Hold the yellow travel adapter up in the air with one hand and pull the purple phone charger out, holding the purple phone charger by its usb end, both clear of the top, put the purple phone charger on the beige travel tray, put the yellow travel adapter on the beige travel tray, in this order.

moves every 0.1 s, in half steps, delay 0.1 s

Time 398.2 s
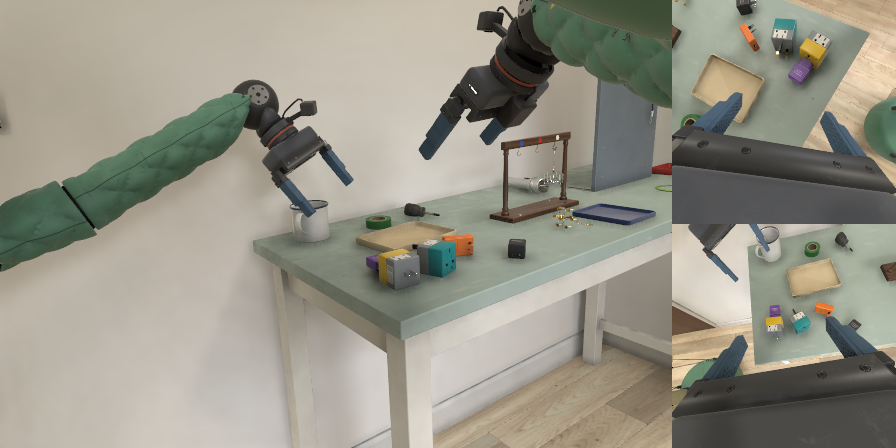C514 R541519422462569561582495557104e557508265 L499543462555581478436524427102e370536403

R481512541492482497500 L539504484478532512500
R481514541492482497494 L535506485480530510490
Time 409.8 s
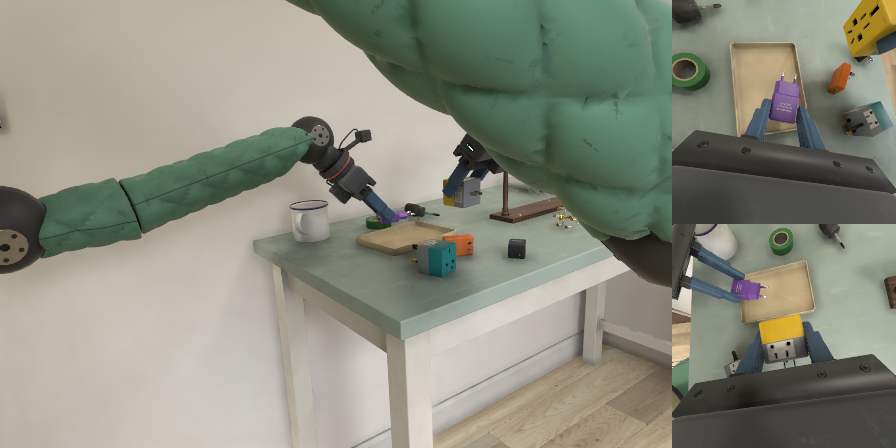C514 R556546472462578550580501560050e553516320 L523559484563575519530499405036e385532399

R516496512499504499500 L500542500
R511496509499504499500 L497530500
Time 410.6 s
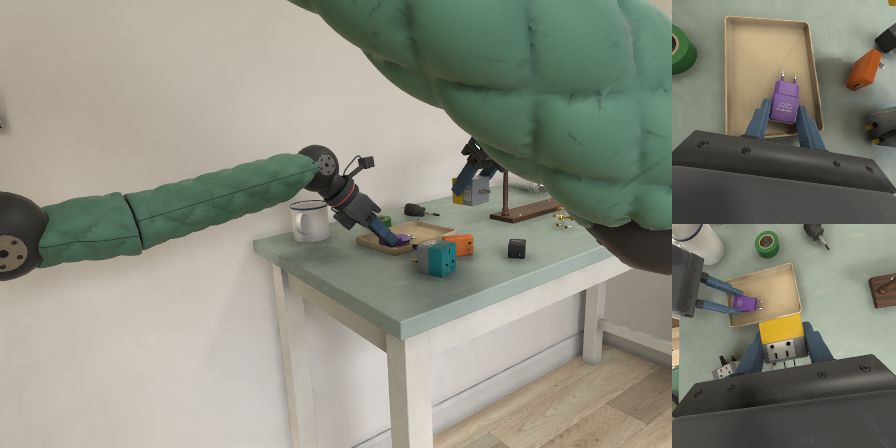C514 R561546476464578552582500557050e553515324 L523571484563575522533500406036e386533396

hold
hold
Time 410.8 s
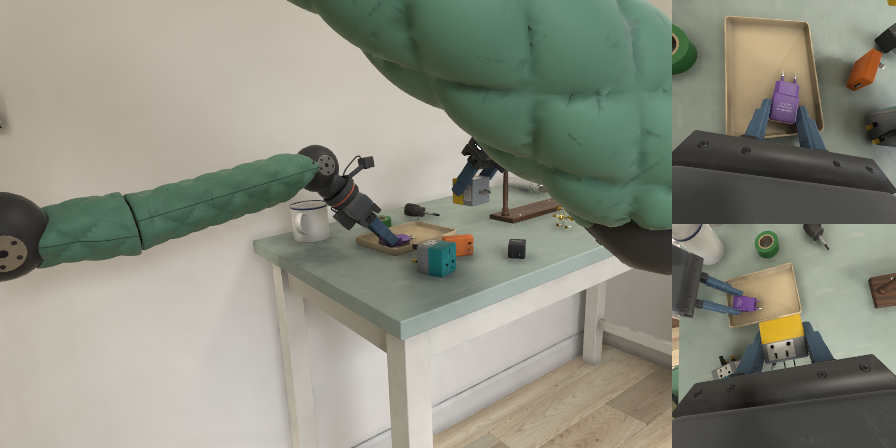C514 R561546476464578552582500557050e553515324 L523571484563575522533500406055e386533396

hold
R496494501 L497492497
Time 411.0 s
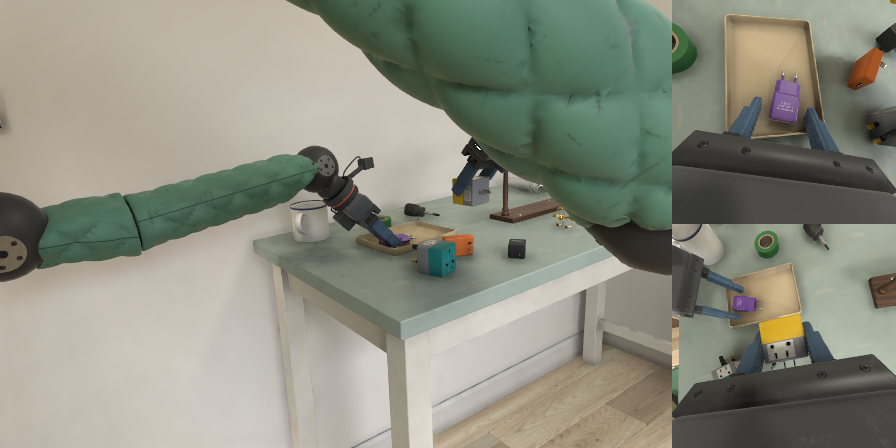C514 R561546476464578552582500557050e553515324 L523571484562575522533499406060e386533396

R485498516 L490476495
R471504537 L482454492500500500519
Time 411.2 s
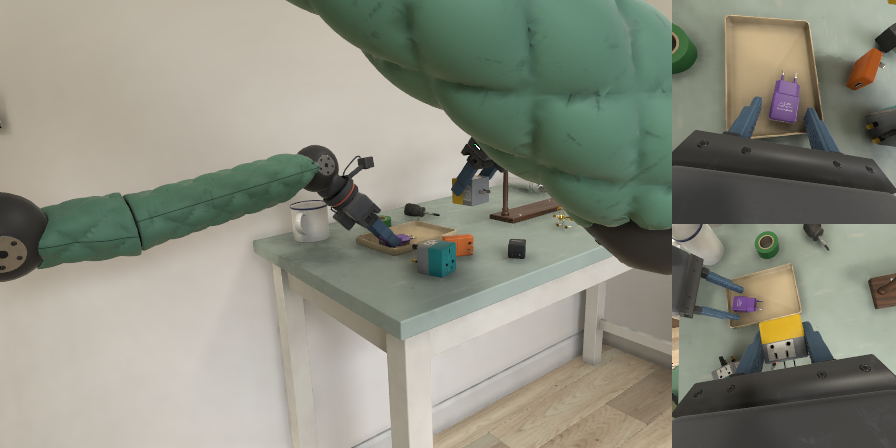C514 R560546477464578552582500557050e552515325 L522570484562575522533500406060e385534396

R456510556 L471432491e487500512
R446512569 L462418488500500500525e478502514
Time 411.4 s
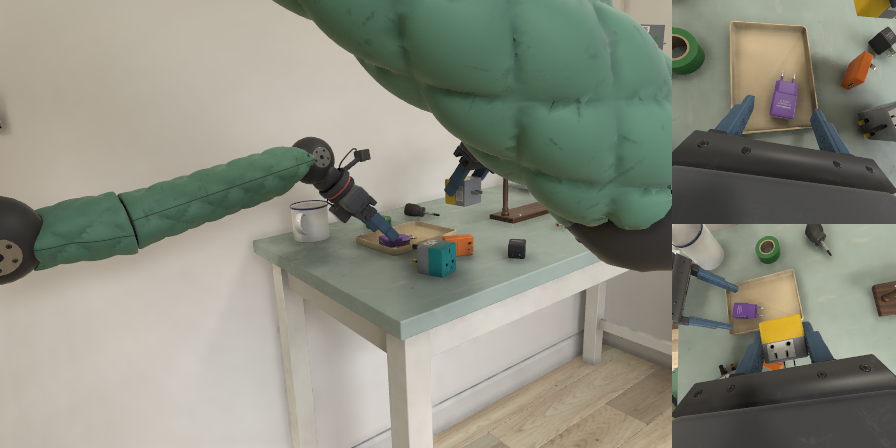C514 R556548483464578551582500557050e550516331 L520563483562575522533500406079e383535396

R440514580 L450412483e471506513
R439514584 L442412477500500500510e467508508
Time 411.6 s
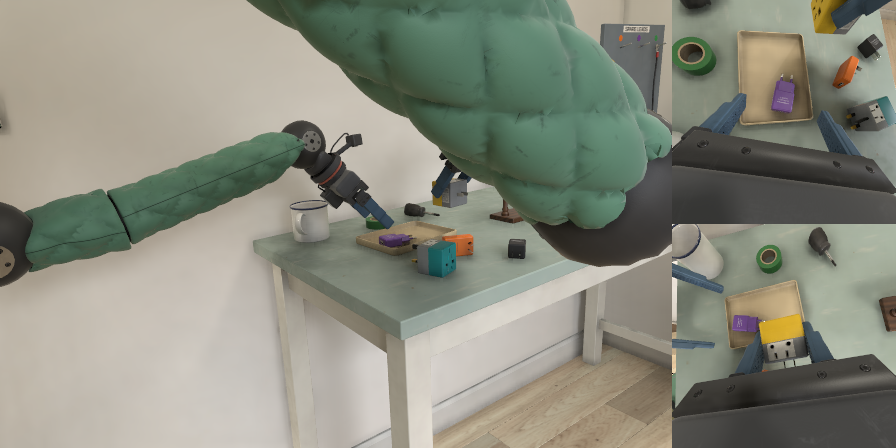C514 R550550492464578551582500557050e545518339 L515555481562575522533500406104e378537397

R445522573 L443424478e471508507
R453532561 L450434480e491510492
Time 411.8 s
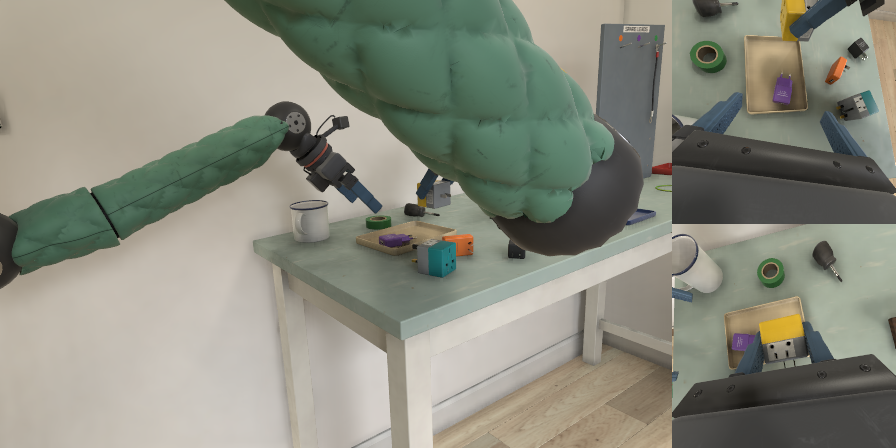C514 R545551498464578551582500557050e543518343 L510548480562575522534500406110e376538397

R468544542 L461450484e513510478
R482548524 L474462489e515504484
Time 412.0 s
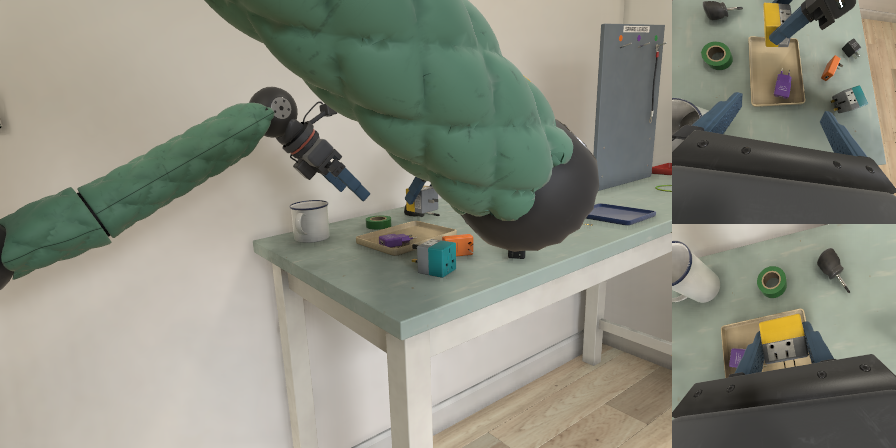C514 R540557505464578551582500557050e537519352 L505541478562575522533500406110e374541394

R491548508 L485478492
R496542501
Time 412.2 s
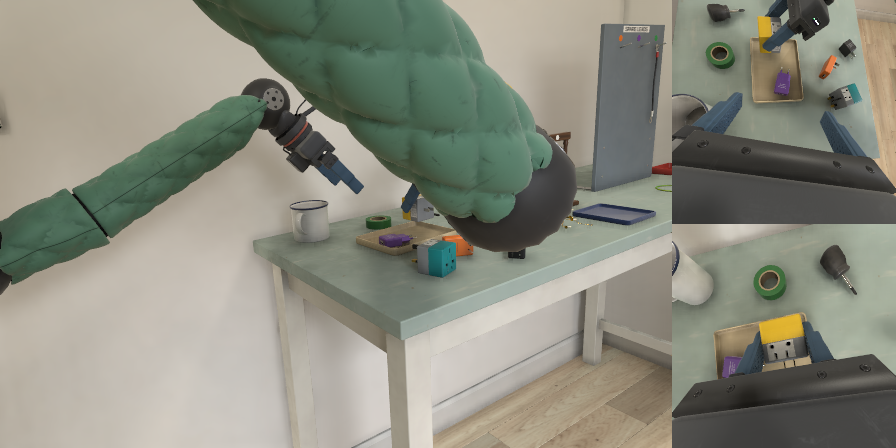C514 R539563507464578551582500557050e535520353 L503539477562575522533500406110e374541393

R497530497
R496520498 L497496500
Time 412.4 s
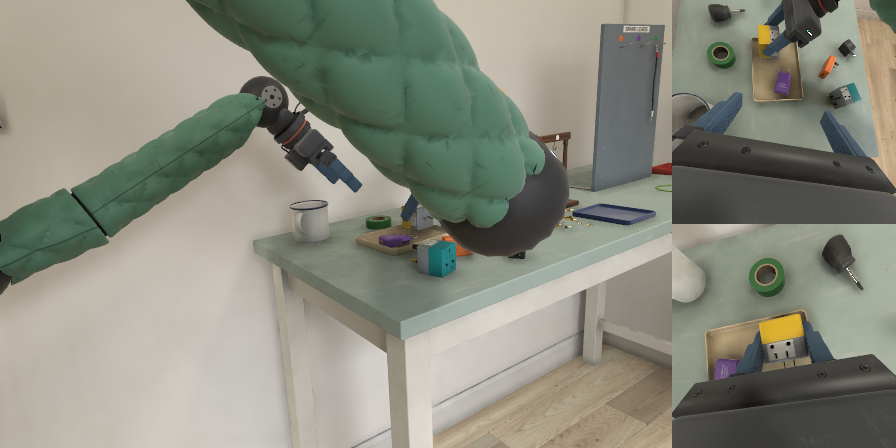C514 R539566507464578552582500557050e534521353 L503539477562575522533500406110e374541393

hold
hold
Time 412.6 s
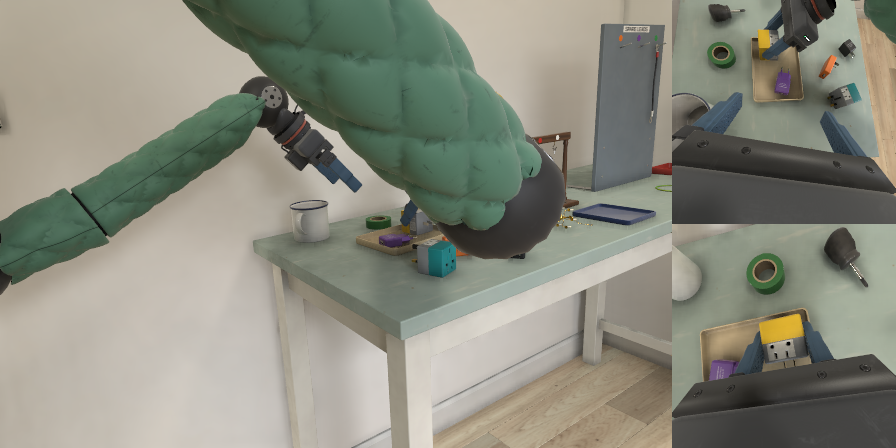C514 R539568507464578552582500557050e533521354 L503539477562575522533500406110e374541393

L497496497
hold
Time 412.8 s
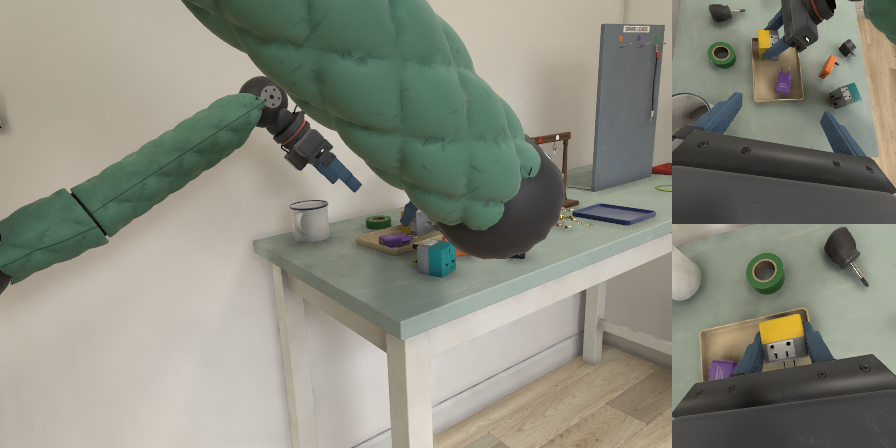C514 R539568507464578552582500557050e534522354 L503539477562575522533500406110e374541393

hold
hold
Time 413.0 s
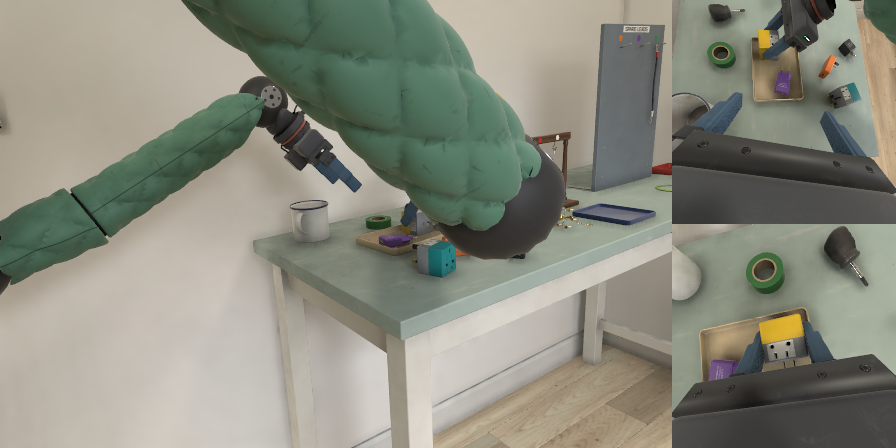C514 R539568507464578552582500557050e534522353 L503539477562575522533500406110e374541393

R496498498
hold
L499496499
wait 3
R496498498500500500524
hold
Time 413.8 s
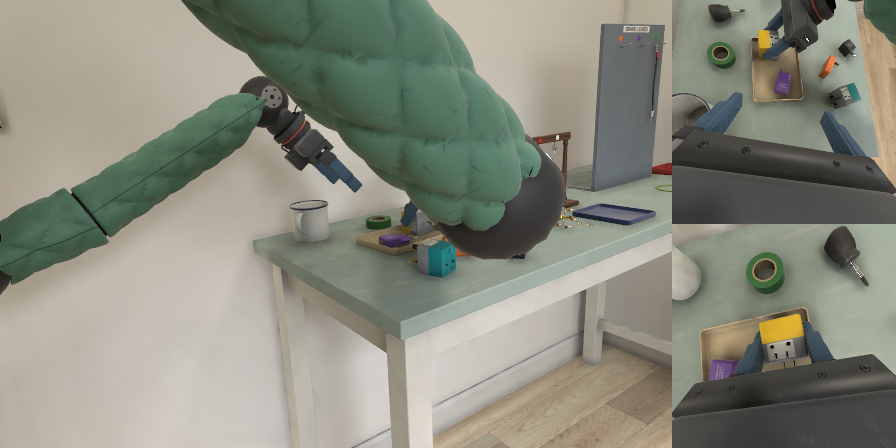C514 R539568507464578552582500557050e534522353 L503539477562575522533500406110e374541393

hold
hold
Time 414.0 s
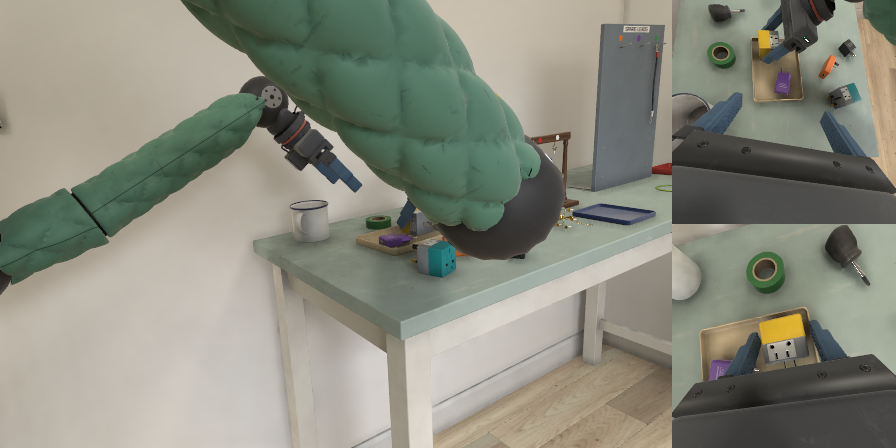C514 R539568507464578552582500557074e533522354 L503539477562575522533500406110e374541393

R500482494
R505464488e501496507
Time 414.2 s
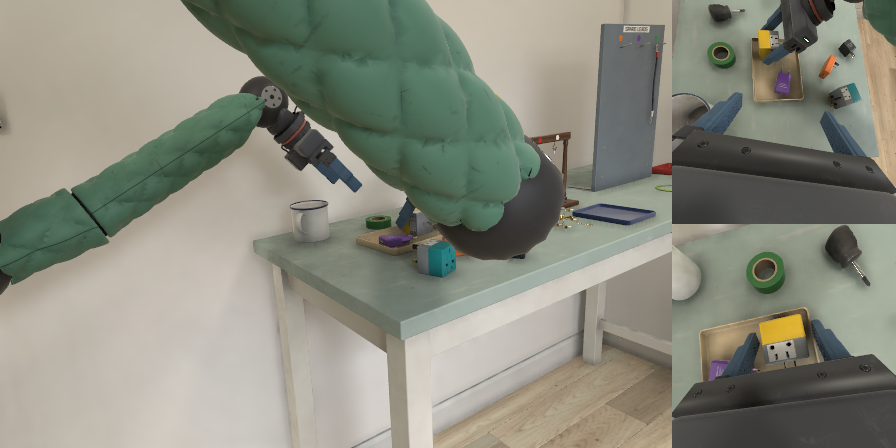C514 R539567507464578552582500557074e534522353 L503539477562575522533500406110e374541393

R511442479500500500514e510492499
R516424473e520484493
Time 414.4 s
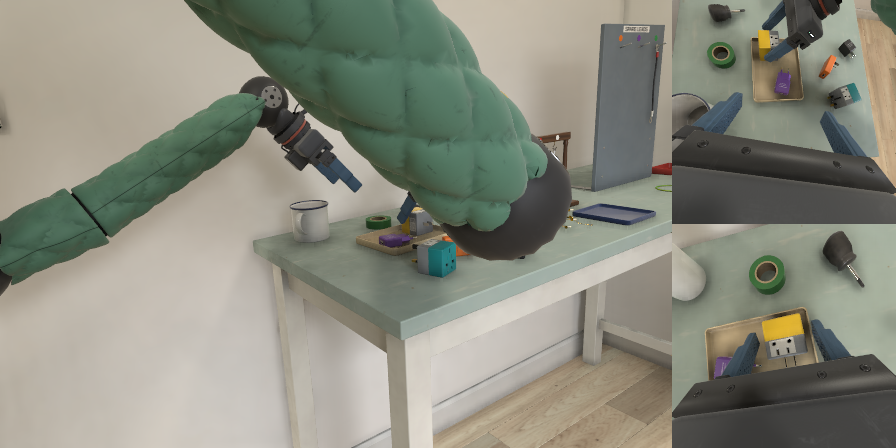C514 R540563505464578551582500557088e535521351 L503539477562575522533500406110e374542393

R526410463500500500519e531476483
R529408455e535476477
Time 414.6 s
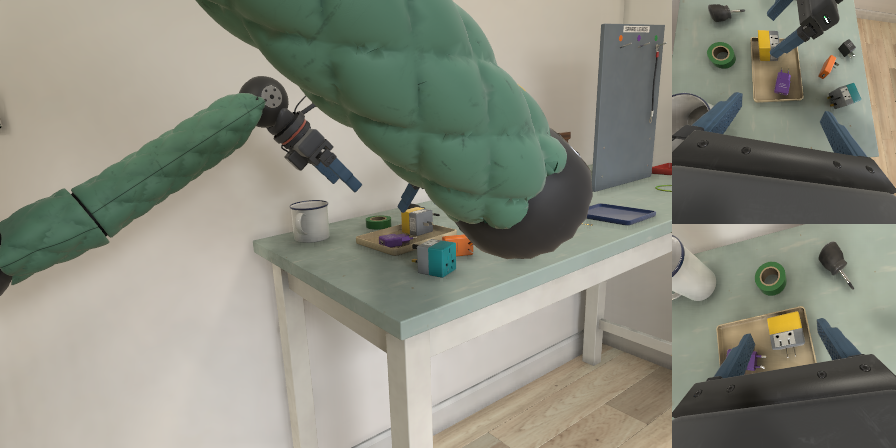C514 R543554501464578552582500557107e539519348 L503539477562575522533500406110e374541393

R531414451500500500503e535478474
R529426455e530480479
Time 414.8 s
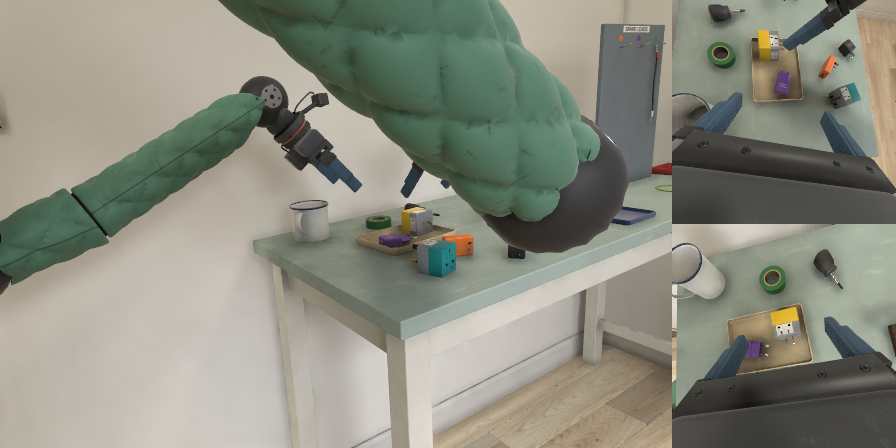C514 R546545496464578552582500557110e544517343 L503539477562575522533500406110e374542393

R523440463
R517454471
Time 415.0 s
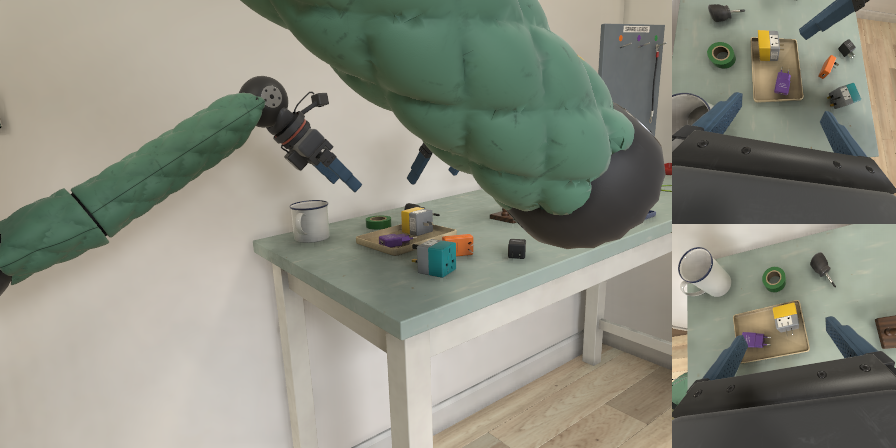C514 R549539492464578552582500557110e547515340 L503539477562575522533500406110e374542393

R510470481
R503482489
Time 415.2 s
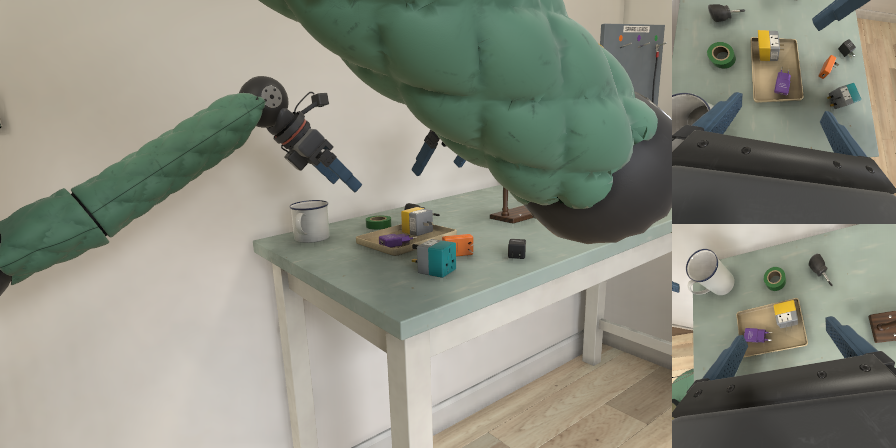C514 R550536490464578552582500557110e549514338 L503539477562575522533500406110e374542393

hold
hold
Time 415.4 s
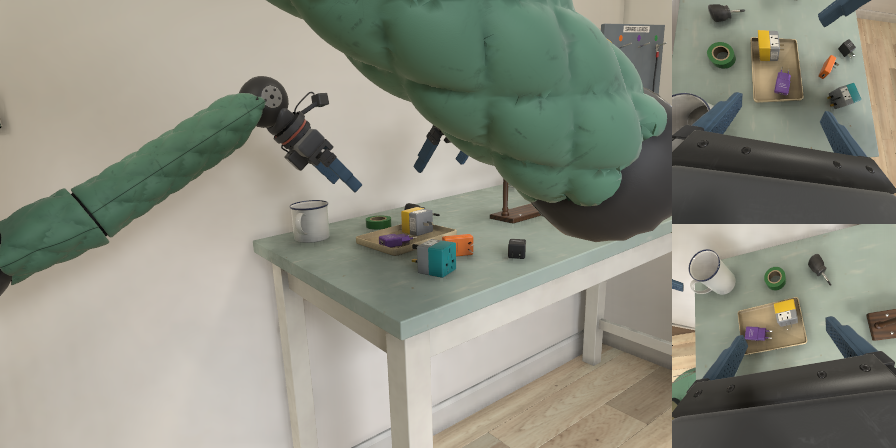C514 R551535490464578552582500557110e549514338 L503539477562575522533500406110e374541393

hold
hold
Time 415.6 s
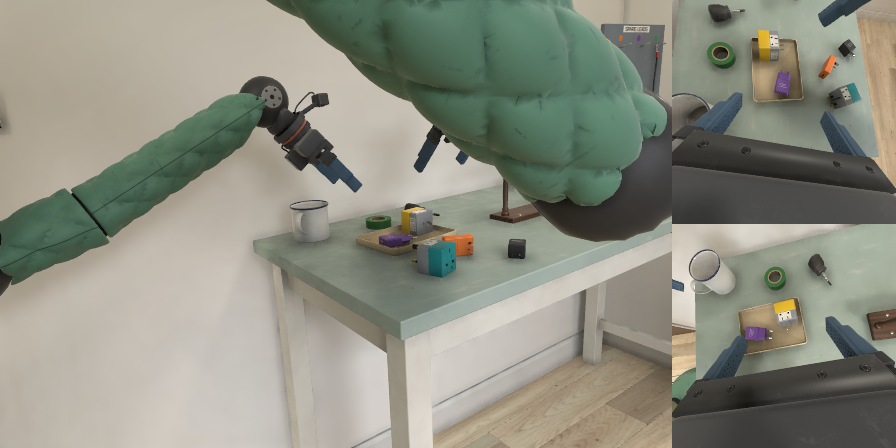C514 R551535490464578552582500557110e549514338 L503539477562575522533500406110e374541393

R499496499
hold
